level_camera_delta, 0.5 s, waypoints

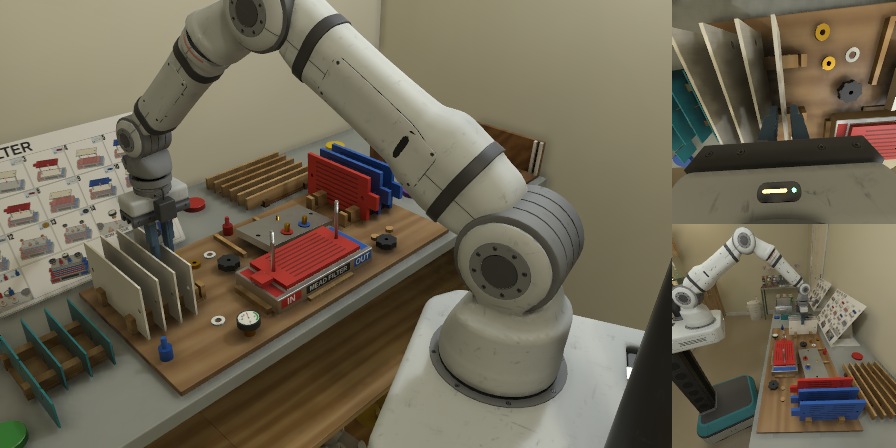R -312 584 904, 0 100 0, 70 0 71, 16. Base. Camera 703, 1 50 86, 100 -1 0

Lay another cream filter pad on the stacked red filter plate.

R500500500500500500484 B500500500
